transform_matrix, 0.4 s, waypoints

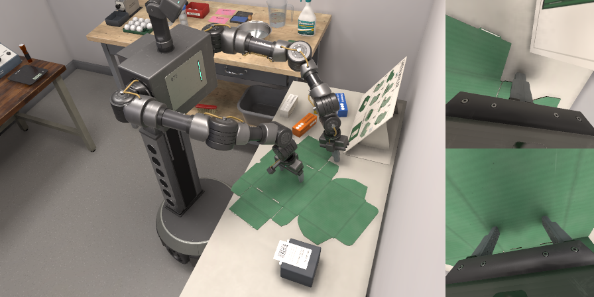R 571 80 17, 3 24 -97, -99 12 0, 90. L 691 256 18, 25 1 -97, 97 6 25, 0. Base. Camera 1085 -848 1292, -48 50 -72, 79 61 -11
right matrix: -0.119 -0.992 0.031 0.571 -0.963 0.123 0.241 0.080 -0.243 -0.001 -0.970 0.017; gripper: 0.090
left matrix: -0.063 0.965 0.254 0.691 0.998 0.062 0.013 0.256 -0.004 0.254 -0.967 0.018; gripper: 0.000
base: 0.000 0.000 0.000

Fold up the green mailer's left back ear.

right matrix: -0.123 -0.992 0.033 0.571 -0.962 0.128 0.241 0.081 -0.243 -0.003 -0.970 0.007
left matrix: -0.063 0.964 0.257 0.691 0.998 0.062 0.014 0.243 -0.002 0.258 -0.966 0.012
